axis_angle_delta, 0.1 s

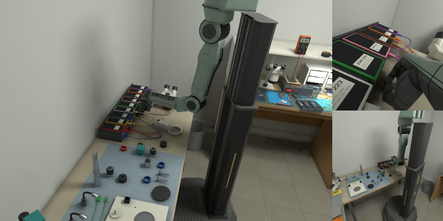R 413 -375 776, 26 -8 -96, -30 -95 0, 0, tips 21 47 128, 25 65 131, 8 54 77, -13 52 68. Base. Camera 406 1177 1745, -9 -85 -52, -100 7 6

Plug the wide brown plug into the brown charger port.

position: 0.1 0.1 0.0; rotation: -0.20 -0.26 0.95 0.4; gripper: 0.1; thumb: 0.2 -0.7 0.0; index: -0.1 0.8 -0.1; middle: 0.0 -0.2 0.8; ring: 0.0 -0.2 0.9
base: 0.0 0.0 0.0
